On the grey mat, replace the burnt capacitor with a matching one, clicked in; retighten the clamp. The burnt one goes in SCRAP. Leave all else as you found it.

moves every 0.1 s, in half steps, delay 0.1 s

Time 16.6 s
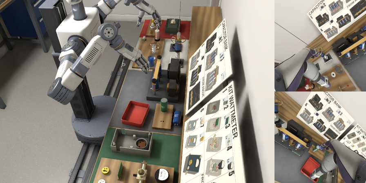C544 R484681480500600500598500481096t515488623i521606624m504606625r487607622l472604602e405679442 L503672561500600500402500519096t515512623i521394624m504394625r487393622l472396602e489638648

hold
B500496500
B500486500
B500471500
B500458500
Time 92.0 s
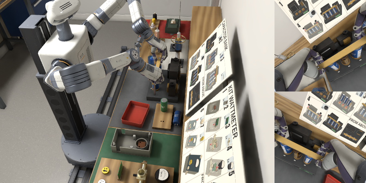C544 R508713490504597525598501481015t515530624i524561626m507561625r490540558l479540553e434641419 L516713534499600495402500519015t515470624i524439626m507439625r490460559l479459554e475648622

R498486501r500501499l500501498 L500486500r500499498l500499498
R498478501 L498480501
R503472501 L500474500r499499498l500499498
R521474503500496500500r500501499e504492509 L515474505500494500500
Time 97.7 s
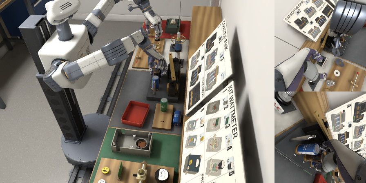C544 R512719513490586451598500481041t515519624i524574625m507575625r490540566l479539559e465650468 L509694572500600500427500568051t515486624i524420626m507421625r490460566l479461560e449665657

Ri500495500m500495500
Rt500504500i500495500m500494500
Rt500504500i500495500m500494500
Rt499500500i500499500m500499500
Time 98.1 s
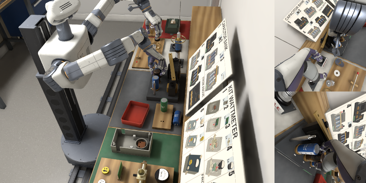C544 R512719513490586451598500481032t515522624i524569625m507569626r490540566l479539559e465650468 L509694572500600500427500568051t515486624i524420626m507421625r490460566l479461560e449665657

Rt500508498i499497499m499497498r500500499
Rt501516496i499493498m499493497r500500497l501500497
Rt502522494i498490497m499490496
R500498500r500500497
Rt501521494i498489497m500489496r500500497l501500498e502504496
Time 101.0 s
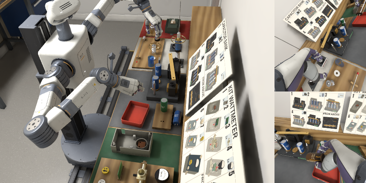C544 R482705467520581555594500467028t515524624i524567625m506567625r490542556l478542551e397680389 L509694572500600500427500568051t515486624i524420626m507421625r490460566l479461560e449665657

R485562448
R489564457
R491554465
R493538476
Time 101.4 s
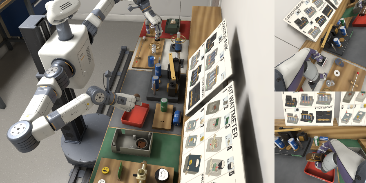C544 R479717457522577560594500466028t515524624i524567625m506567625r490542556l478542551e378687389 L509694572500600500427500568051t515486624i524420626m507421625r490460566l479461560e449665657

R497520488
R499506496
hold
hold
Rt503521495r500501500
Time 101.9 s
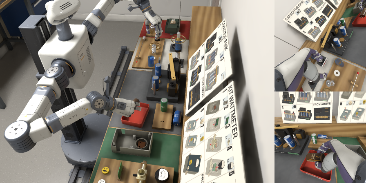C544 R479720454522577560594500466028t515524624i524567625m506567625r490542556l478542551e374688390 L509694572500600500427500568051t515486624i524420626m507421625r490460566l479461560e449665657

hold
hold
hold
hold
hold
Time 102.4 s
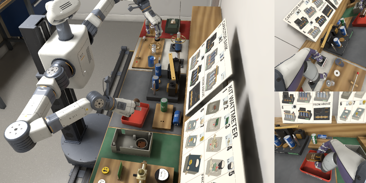C544 R479720454522577560594500466028t515524624i524567625m506567625r490543556l478542551e374688390 L509694572500600500427500568051t515486624i524420626m507421625r490460566l479461560e449665657

R500498500
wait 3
R500512500
R498526501
R498536501
R500538500
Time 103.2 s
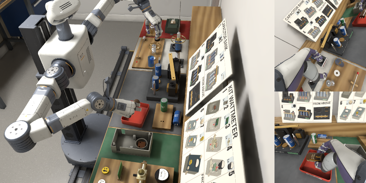C544 R479722454522577560594500466028t515524624i524567625m506567625r490543556l478542551e374688390 L509694572500600500427500568051t515486624i524420626m507421625r490460566l479461560e449665657

R500536500
R500536500
R500534500
R500528500
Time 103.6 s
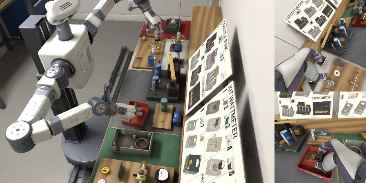C544 R479730454522577560594500466028t515524624i524567625m506567625r490543556l478542551e374689390 L509694572500600500427500568051t515486624i524420626m507421625r490460566l479461560e449665657

R500516500
R500504500
hold
hold
Rt501511498i499495499m500494498
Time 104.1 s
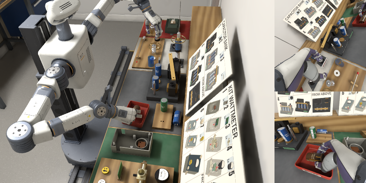C544 R479734454522577560594500466028t515524624i524567625m506567625r490543556l478542551e375689390 L509694572500600500427500568051t515486624i524420626m507421625r490460566l479461560e449665657

Rt499500500i500499500m500499500
Rt500498500i500502500m500502500
R500500500t500496500i500504500m500504500
Rt501492500i500511500m500511500r500499502l500499501
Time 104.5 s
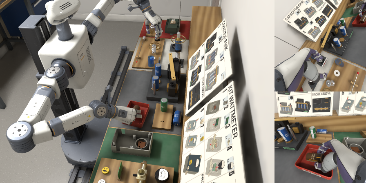C544 R479734454522577560594500466032t515521625i524568625m506569626r490543556l478542551e375689390 L509694572500600500427500568051t515486624i524420626m507421625r490460566l479461560e449665657

Rm500510500r500500504l501497503
Rt500496500m500507500r500499504l500499504
Rr500497504l500499503
Rr500497504l500501504
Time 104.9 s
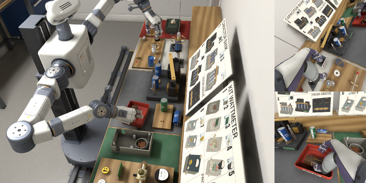C544 R479734454522577560594500466049t515514625i524578625m506579626r490542560l478540554e375689390 L509694572500600500427500568051t515486624i524420626m507421625r490460566l479461560e449665657

Rr500498504l501499505
Rr500500502
R500496500r500500502
R499484496
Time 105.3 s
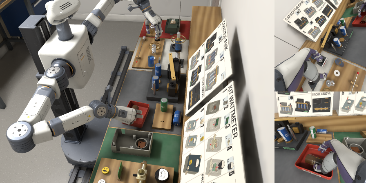C544 R479734454522577560594500466049t515515625i524578625m506579626r490539564l479539559e375689390 L509694572500600500427500568051t515486624i524420626m507421625r490460566l479461560e449665657

R496466491r500501502
R493442483
R491418475
R492414477496494498500
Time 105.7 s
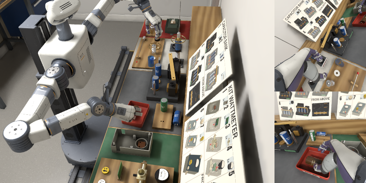C544 R478725452522577560594500466049t515515625i524578625m506579626r490540566l479539559e372688390 L509694572500600500427500568051t515486624i524420626m507421625r490460566l479461560e449665657

R494434487489486491500
R503450501477474479500
R514450503464462471500
R534450501453448469500
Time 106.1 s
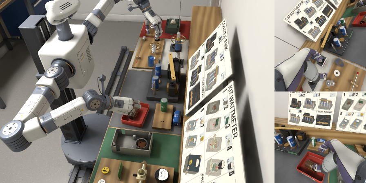C544 R478712450522581554597488478049t515515625i524578625m507579626r490540566l479539559e369688391 L509694572500600500427500568051t515486624i524420626m507421625r490460566l479461560e449665657

R562464500447438470500
R587480498442432474500e612476488 Le500500500
R603492497440430477500e629466496
R608496496438430479500
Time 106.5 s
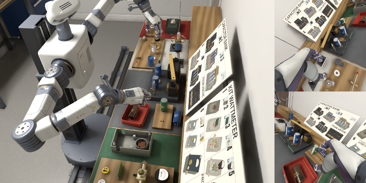C544 R491706448521593530591470529049t515515625i524578625m506579626r490540566l479539559e384686389 L509694572500600500427500568051t515486624i524420626m507421625r490460566l479461560e449665657

R609500498438428479500
R608500496440428477500
R608500496440428477500
R600506496442434481500
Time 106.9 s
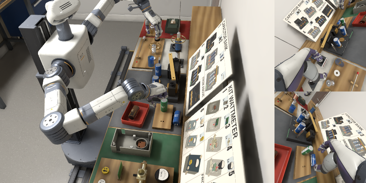C544 R513706447527596502560482578049t515515625i524578625m506579626r490540566l479539559e411679392 L509694572500600500427500568051t515486624i524420626m507421625r490460566l479461560e449665657

R589514497447440482500
R565524498461456485500e569492536
R537534497477474491500
R512528497489490495500
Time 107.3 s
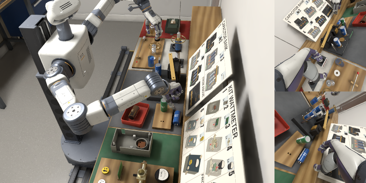C544 R529709446540590484526505596049t515515625i524578625m506579626r490540566l479539559e431678401 L510694572500600500427500568051t515486624i524420626m507421625r490460566l479461560e449665657

R501516497
R499504498
hold
hold
hold
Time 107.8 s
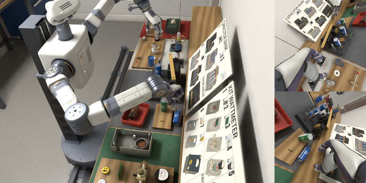C544 R530712445542589483524507597049t515515625i524578625m506579626r490540566l479539559e432678401 L509694572500600500427500568051t515486624i524420626m507421625r490460566l479461560e449665657

R500500500
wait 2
R501514502t500488500i500512500m500512500
R504530502502500499500t500477500i500523500m500523500
R504544502i499519500
R506548501t500487499i499511500
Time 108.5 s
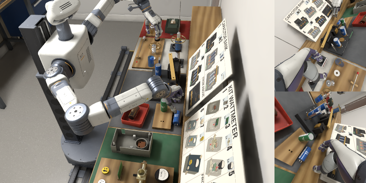C544 R530715446542589483524507597071t515504625i524590626m507590626r490540566l479539559e433680401 L509694572500600500427500568051t515486624i524420626m507421625r490460566l479461560e449665657

R504550502i500504499m500504499
R505550504
R505550504
R507548503e504510502
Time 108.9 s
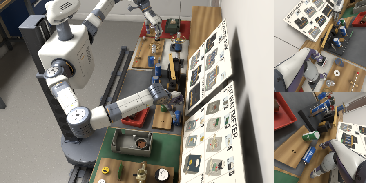C544 R531725446542589484524507597094t515491624i524600626m507602625r490540566l479539559e433684401 L509694572500600500427500568051t515486624i524420626m507421625r490460566l479461560e449665657

R504540502e500508500
R504528502
R502522503
R503522501
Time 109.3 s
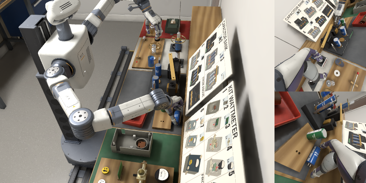C544 R532733447542589484524506597094t515491624i524598627m507602625r490540566l479539559e434686401 L509693572500600500427500568051t515486624i524420626m507421625r490460566l479461560e449665657

R503520501i500505498
R503516501
R500510500i500506498
hold
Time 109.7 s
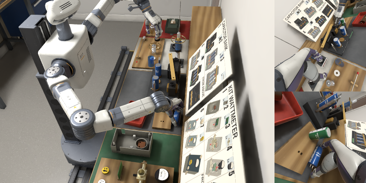C544 R533736447542589484524506597095t515491624i523600626m507602625r490540566l479539559e434688402 L509694572500600500427500568051t515486624i524420626m507421625r490460566l479461560e449665657

hold
Ri500502499
Ri500501500
Rt500506500i500498499m500494500
Ri500499499
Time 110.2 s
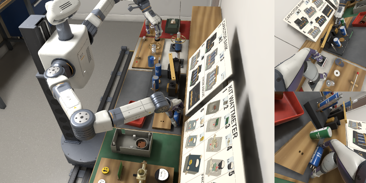C544 R533737447542589484524506597095t515491624i523601626m507602625r490540566l479539559e434688402 L509694572500600500427500568051t515486624i524420626m507421625r490460566l479461560e449665657

Rt500505500i500497499m500494500
Rt500505500i501495500m500494500
Rt500506500i501494500m500495500
Ri500494500m500495500
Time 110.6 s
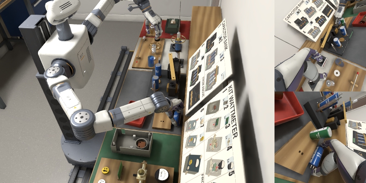C544 R533737447542589484524506597083t515498624i523597625m507595625r490540566l479539559e434688402 L509694572500600500427500568051t515486624i524420626m507421625r490460566l479461560e449665657

Rt500505500i500494500m500500501
Rt500506500i500494500m500501500
Rt500502500i500498500
Rt500506501i500496501m500496500r500500499
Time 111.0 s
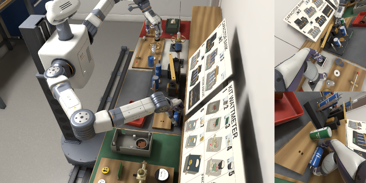C544 R533737447542589484524506597074t515503624i524591625m507593626r490540566l479539559e434688402 L509694572500600500427500568051t515486624i524420626m507421625r490460566l479461560e449665657

Rt500512501i499493501m500493500r500500497l500500498
Rt501518500i499490501m500491500l501500497
Rr500500497
Rr500500497l501501497
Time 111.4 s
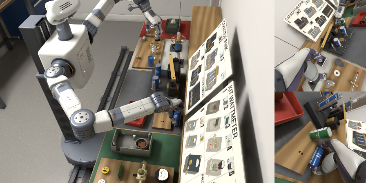C544 R533737447542589484524506597071t515505625i524591626m507590625r490540564l479539558e434688402 L509694572500600500427500568051t515486624i524420626m507421625r490460566l479461560e449665657

hold
Rr500500497l500500498
Rr500500497l500500498
R500498500
R500492500t501516499r499501497l500501498
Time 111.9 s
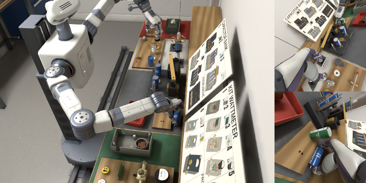C544 R533737447542589484524506597070t515505625i524590626m507590626r491540559l479540554e434688402 L509694572500600500427500568051t515486624i524420626m507421625r490460566l479461560e449665657

R500486500
R499476498
R496466498r500501499l500501499
R493452497
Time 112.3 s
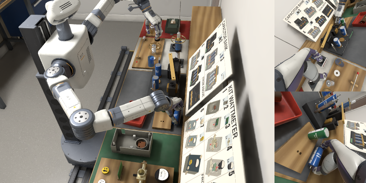C544 R533733447542589484524506597070t515505624i524591626m507590626r490541557l479541552e434687401 L509694572500600500427500568051t515486624i524420626m507421625r490460566l479461560e449665657

R492438496
R491428494r500501499l500501499e491468497
R493426493e492466498
R494436494
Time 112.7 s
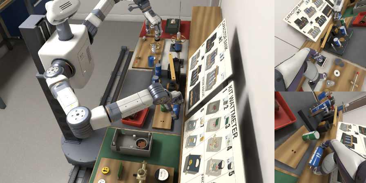C544 R531721446542589484524506597070t515505624i524591626m507590626r490542556l478542551e433683401 L509694572500600500427500568051t515486624i524420626m507421625r490460566l479461560e449665657

R496452498
R497470499
hold
hold
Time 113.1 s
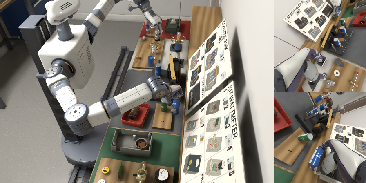C544 R530712445542589484524506597070t515505624i524591626m507590626r490542556l478542551e432679401 L509694572500600500427500568051t515486624i524420626m507421625r490460566l479461560e449665657

R500500500
hold
R498496501 Lt500505500i500494500m500494500
R494482502503500501500 Lt500512500i500487500m500487500
R487464502507498500500 L499498498t500512500
R472444509514498503500 L495492482496490505500
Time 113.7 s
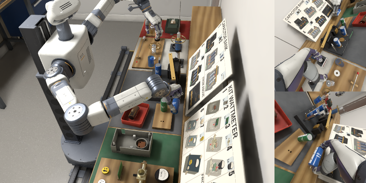C544 R530710446542590485524505597070t515505624i524591626m507590626r490542556l478542551e432679401 L509694572500600500427500568067t515493624i524412626m507412626r490460566l479461560e449665657

R458434520522496505500 L489486462489480509500
R440442540530494506500e467496483 L484476436482466517500
R425460554539492508500e453508476 L479470418475456521500
R415476568544490509500e453520476 L476464408472450523500
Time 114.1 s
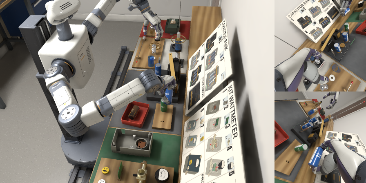C544 R520699452539592501521490597070t515505624i524591626m507590626r490542556l478542551e428677399 L507690563492599490416499555076t515499624i524408626m507408625r490460566l479461560e452662654

R416488572545490511500e453530476 L474466407472450523500e522440454
R421494581545490511500e459532481 L474466407472450523500e521436448
R430498587547490510500e467532486 L473466408472450523500e519436442
R442502593547490510500 L473468408472450523500e518440440
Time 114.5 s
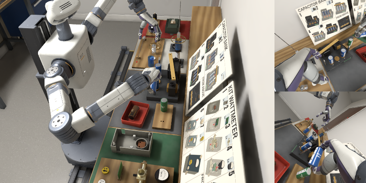C544 R503696468532589532516462591070t515505624i524591626m507590626r490542556l478542551e418682394 L502683543484593467403492524076t515499624i524408626m507408625r490460566l479461560e457650645

R455502599547490510500 L474476409475452524500e516442437
R470506604544492509500 L477496417479462519500e517452439
R483510605542492509500e537570516 L479520428484472513500e516464444
R490510598539492508500e545586525 L485532448491484508500e516480458
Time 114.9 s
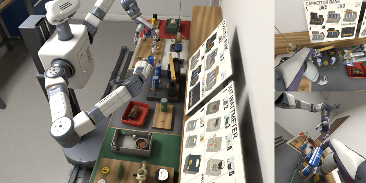C544 R495696489524577560514437576070t515505624i524590626m507590626r490542556l478542551e418689394 L496680525484584449402480497076t515499624i524408626m507408625r490460566l479461560e460638632

R494510585533494507500e543590529 L492532467e513490470
R497506562524496503500e533570528 L497520485
R495504544516496502500e522554522
R497500521510498501500e512530514
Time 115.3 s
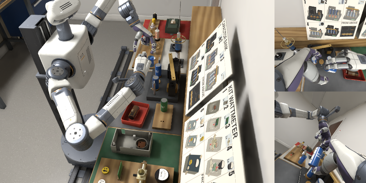C544 R493697505518564575514423562070t515505624i524590626m507590626r490542556l478542551e426705399 L495685519485582446403477493076t515499624i524408626m507408625r490460566l479461560e463635625

Re503514505
hold
hold
hold
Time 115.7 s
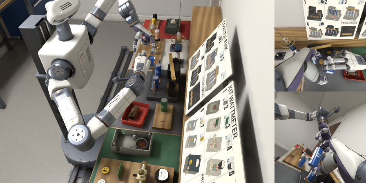C544 R493697507518562577514421560070t515505624i524590626m507590626r490542556l478542551e427709401 L495685519485582446403477493076t515499624i524408626m507408625r490460566l479461560e463635625

R500500500 L500500500
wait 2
L498508497498498501500t500494500i500504500m500505500
L496514493
L495522489498498501500i500504500m500505500
L496526483t500495500i500504500m500505500
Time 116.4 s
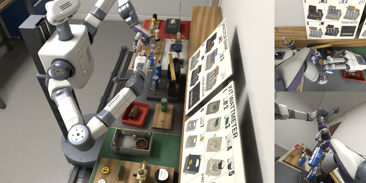C544 R493697507518562577514421560070t515505624i524590626m507590626r490542556l478542551e427709401 L494686518485582445403477492069t515495624i524411626m507412625r490460566l479461560e463635625

L495528482t500495500i500504500m500505500
L494528480t500495500i500504500m500505500
L495522484t500496500i500504500m500505500
L497518488t500496500i500504500m500505500
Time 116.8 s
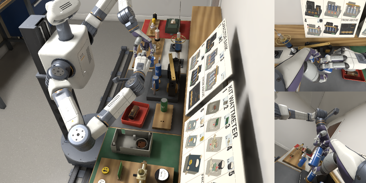C544 R493697507518562577514421560070t515505624i524590626m507590626r490542556l478542551e427709401 L493691514485582444403476492058t515490624i524415626m507417625r490460566l479461560e466635621

L498512494t500496500i500505500m500505500
Lt500496500i500505500m500505500
L499502498t500496500i500505500m500505500
Lt500496500i500505500m500505500
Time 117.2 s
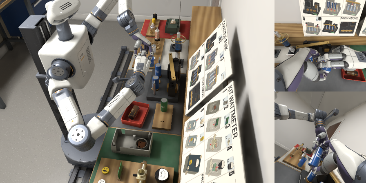C544 R493697507518562577514421560070t515505624i524590626m507590626r490542556l478542551e427709401 L493694513485582444403476492048t515485624i524421626m507423625r490460566l479461560e467635619

Lt500496500i500506500m500505500
Lt500496500i500506500m500505500
Lt500496500i500506500m500506500
Lt500496500i500506500m500506500
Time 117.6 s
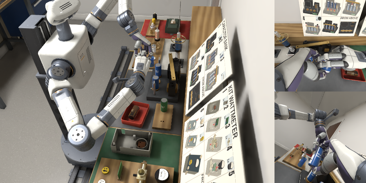C544 R493697507518562577514421560070t515505624i524590626m507590626r490542556l478542551e427709401 L493694513485582444403476492037t515481624i524428626m507430626r490460566l479461560e467635619

Lt500496500i500506500m500501500
Lt500496500i500506500
Lt500499500i500502500m500502499
Lt501492498i499505498m499507497r500500499l500500499
